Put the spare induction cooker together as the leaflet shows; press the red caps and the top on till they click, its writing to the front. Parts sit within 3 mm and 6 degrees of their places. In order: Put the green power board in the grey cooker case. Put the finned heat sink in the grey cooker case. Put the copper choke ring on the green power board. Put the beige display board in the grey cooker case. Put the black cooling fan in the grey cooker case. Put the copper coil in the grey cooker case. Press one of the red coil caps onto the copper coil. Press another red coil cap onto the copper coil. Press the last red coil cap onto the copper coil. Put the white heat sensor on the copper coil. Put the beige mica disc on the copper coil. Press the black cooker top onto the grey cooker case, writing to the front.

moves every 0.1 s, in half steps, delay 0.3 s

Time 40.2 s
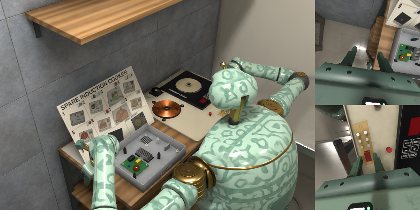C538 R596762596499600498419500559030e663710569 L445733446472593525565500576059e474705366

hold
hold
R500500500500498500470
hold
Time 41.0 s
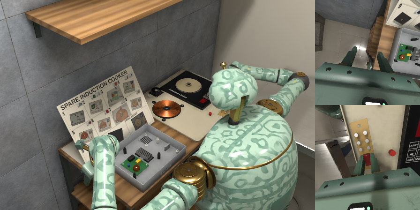C538 R596767596498600498419500558017e663710568 L445733446472593525565500576059e474705366

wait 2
R500478500
R500452500
R493426493500504500500
R485412483500510500500
R465428463500520500500
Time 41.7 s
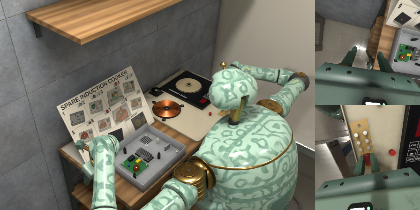C538 R596765596498600498419500558017e664710568 L445733446472593525565500576059e474705366

R449456446500530498500
R441480437500536498500
R439494435500538500500e454488532
R439500435500538500500e450484530
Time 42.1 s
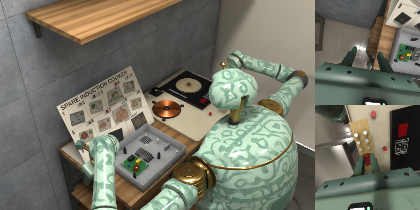C538 R592749591498600499424499565017e661708570 L445733446472593525565500576059e474705366

R439498435500538502500
R438500433498538502500
R438500433498538500500
R439500435500538500500
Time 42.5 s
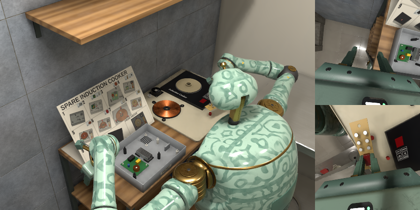C538 R579747578499600500445499583017e651705577 L445733446472593524565500576059e474705366

R439500435500538502500
R439498435500538502500
R438498433500538502500e401496514
R439500435500536500500
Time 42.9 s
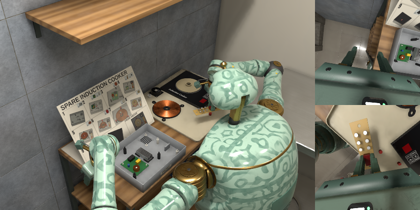C538 R565746564499600501471499596017e635704584 L445733446472593524565500576059e474705366

R439500435498536500500
R439498435498538502500
R440498435500538502500
R439498435500538502500
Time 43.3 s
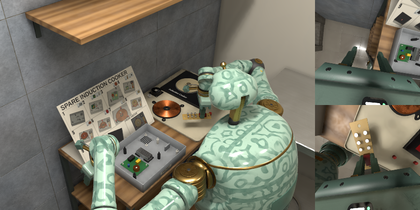C538 R552746550498600503498497600017e613704587 L445733446472593524565500576059e474705366

R439500435500538502500
R439500435500538502500
R441498437500538502500
R440498435500538502500
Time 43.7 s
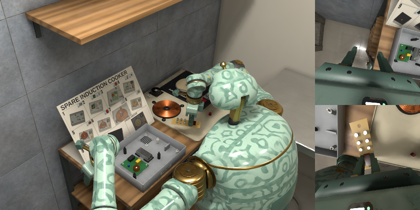C538 R538746536498600503526498596017e590705584 L445733446472593524565500576059e474705366

R443502438500536502500
R454524452500528502500
R471544468500518502500
R487546485500510502500e485542487
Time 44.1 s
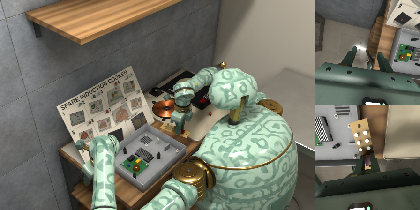C538 R525746522498600504553498585017e570706575 L445733446472593524565500576059e474705366

R498536498
R502520500
hold
R500500500
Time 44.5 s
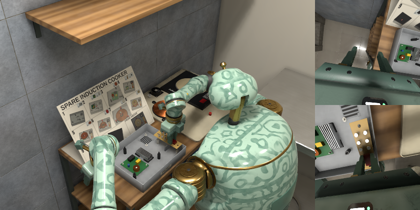C538 R518753514498600505565498576017e562712569 L444733446472593524565500576059e474705366

hold
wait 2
R502502500500500502500
R500508498498500504500
R500512498
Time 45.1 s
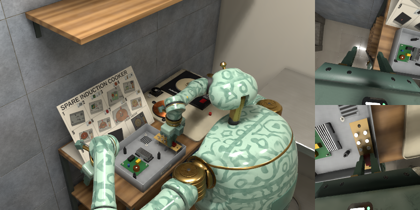C538 R518756514497600505565498576017e562714569 L444733446472593525565500576059e474705366

R502512500
R502512500
R502512500
R500508500
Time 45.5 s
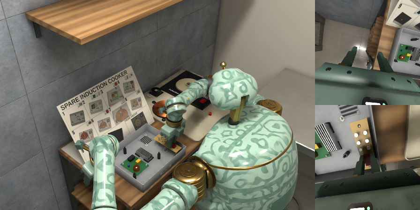C538 R517758514496600504565500576017e562716569 L445733446472593525565500576059e474705366

hold
hold
R502500500500502502510
hold
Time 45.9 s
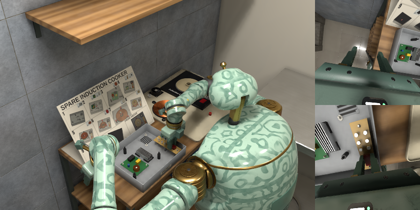C538 R517760514496600504565500576017e563717570 L445733446472593525565500576059e474705366

hold
hold
hold
hold
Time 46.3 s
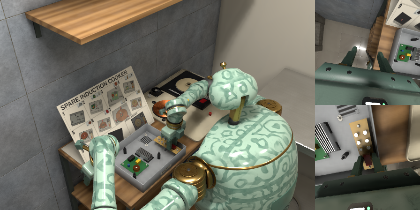C538 R518760514495600504566501575027e563717570 L444733446472593525565500576059e474705366

R500482500
R500462502502500500503
R497440514502502500503
R495432533504504500505
R491454565508510501500
R486484593512514503506
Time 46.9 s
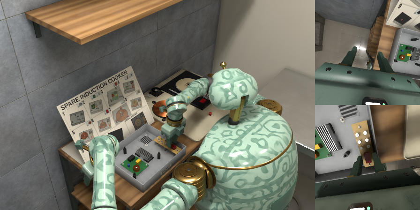C538 R518755515495600505566500575030e563715570 L444733446472593525565500576059e474705366

R485500608512516505500
R483500610514518505505
R483500610514518505500
R485500610515516507506
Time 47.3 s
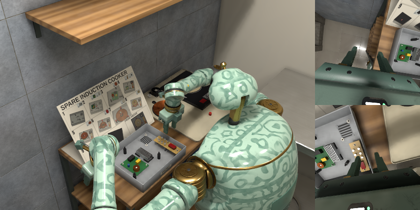C538 R515747530494599511572496569040e568705574 L445733446472593525565500576059e474705366

R485500610515516507500
R483500608515518507505e525502512
R483500608515518507500
R483500610515516509506
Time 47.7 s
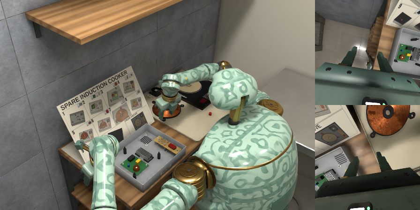C538 R512747554492597521580493559051e577702579 L444733446472593525565500576059e474705366

R483502610515516509500
R485506610513516509504
R483508608513516509500e508506503
R483510608515516511500e500496500
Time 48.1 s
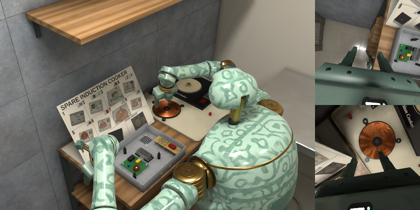C538 R508747578491594532588492547062e582703581 L444733446472593525565500576059e474705366

R483512606515516511500e494502498
R482514604513514511500
R482520604513514511500e483516493
R484520600513514511500e477512490
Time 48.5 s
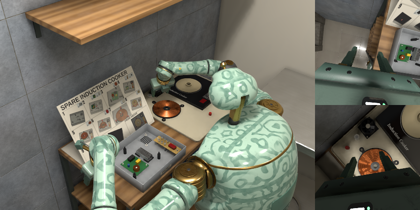C538 R505749599490591540593494537066e583703582 L445733446472593525565500576059e474705366

R486514577511510509500
R490510551509506507500
R494506527
R497502506502502502500
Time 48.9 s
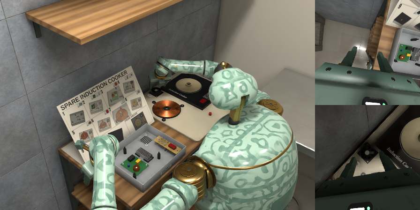C538 R502752624488586550597498525066e580706580 L445733446472593525565500576059e474705366

hold
hold
hold
hold
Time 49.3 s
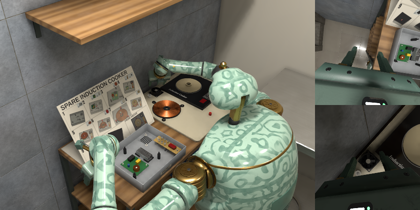C538 R501753629488584553597500523066e577708579 L445733446472593525565500576059e474705366

R500514494
R497528492
R497534492
R500532494
R502528496
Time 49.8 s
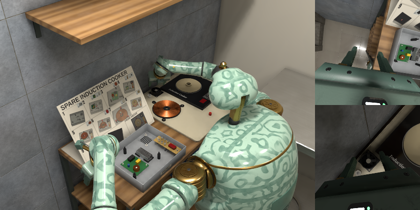C538 R500755629488584553597500523066e577708579 L445733446472593525565500576059e474705366

R502524498
R500514500
hold
hold
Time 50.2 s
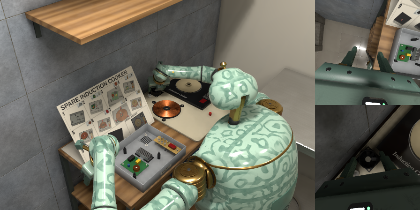C538 R500762627488584553597500523066e577712579 L445733446472593525565500576059e474705366

hold
R502500500500500500483
hold
hold
R500500500
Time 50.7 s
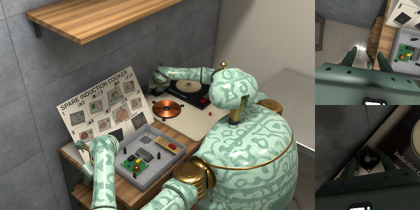C538 R500764627488584553597500523066e576713579 L445733446472593525565500576059e474705366

hold
R500500500500498502494
hold
R500500500500500500500
hold
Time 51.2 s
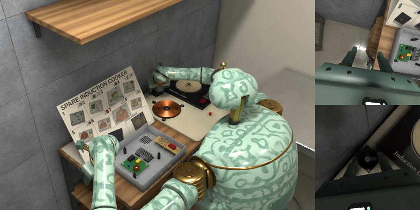C538 R500764627488584553597500523054e576713579 L445733446472593525565500576059e474705366

hold
R502478500
R502454498
R503428482
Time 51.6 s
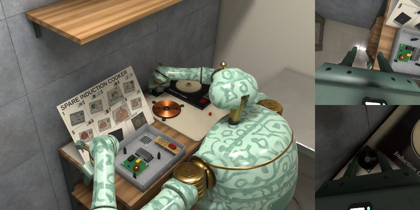C538 R500764627488584553597500523053e577713579 L444733446472593525565500576059e474705366

R505420459
R508438431
R510466407e516460505
R513486395e516464503
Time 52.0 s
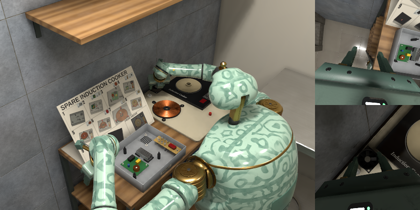C538 R500755626487584553597500523053e578708580 L444733446472593524565500576059e474705366

R513496391e508472499
R513500389
R513498391
R513498391
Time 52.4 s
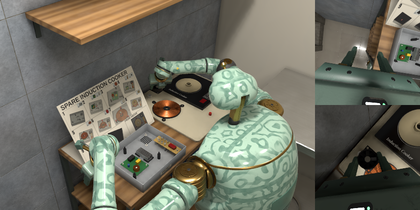C538 R502746608487583554597500523053e582699581 L445733446472593524565500576059e474705366

R511498389e474468480
R507498389e464466473
R501498390
R489500393
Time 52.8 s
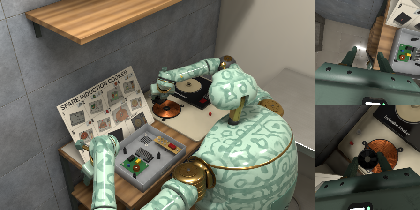C538 R505746585487583554597500523053e580695579 L445733446472593525565500576059e474705366

R475500394
R460498399500500500500
R450498406
R445506410
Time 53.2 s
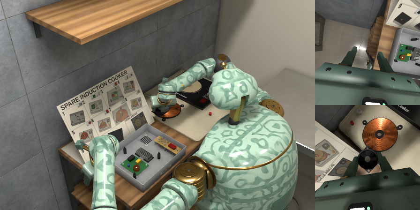C538 R504746561487583554597500523053e570690572 L445733446472593524565500576059e474705366

R447516418
R465542445500500502500e456520449
R486566475e476530478
R498562496
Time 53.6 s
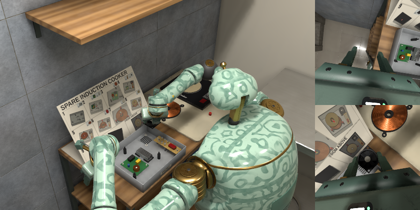C538 R495746543487583554597500523053e554690558 L444733446472593524565500576059e474705366

R500542500
R502518500
hold
hold
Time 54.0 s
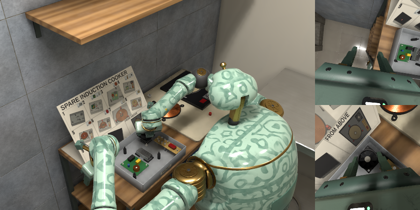C538 R489758533487583554597501522053e548695551 L445733446472593524565500576059e474706366

R500500500
hold
R500502500
R500506502498500498500
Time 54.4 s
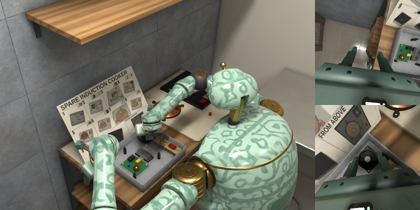C538 R489760533487583554597501523053e547697552 L445733446472593525565500576059e474705366

R500510502
R500512500
R500512500
R500510500
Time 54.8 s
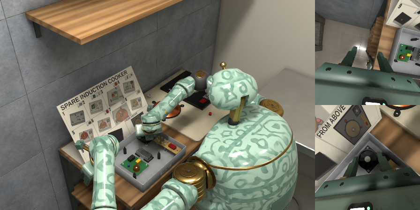C538 R489762534487584553597500523053e547698552 L445733446472593525565500576059e474705366

hold
hold
hold
R502496500
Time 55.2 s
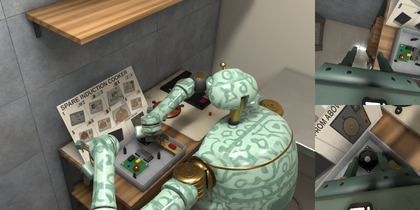C538 R489764534487584553597500523053e547699552 L445733446472593525565500576059e474705366

R502490500
R500484500
R500484500
hold
R502496500
hold
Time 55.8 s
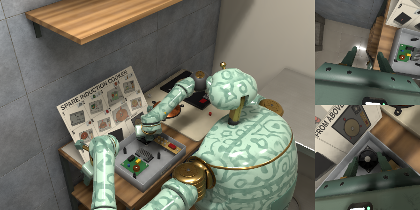C538 R489762534488584553597500523053e547698552 L444733446472593525565500576059e474705366

hold
R500504502500500498500
R500508504
hold
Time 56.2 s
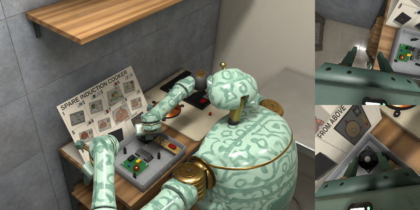C538 R489761534488584553597500523053e547697552 L444733446472593525565500576059e474705366

hold
hold
R500506504498500498500
hold
hold
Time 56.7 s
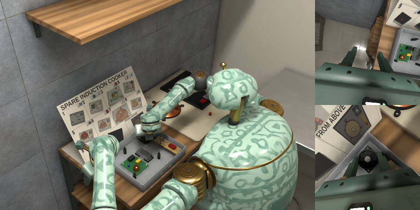C538 R489761534488584553597499523053e547698552 L445733446472593525565500576059e474705366

hold
R500508506
R500510506498500500500
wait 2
R501516508
R501524508498500498500
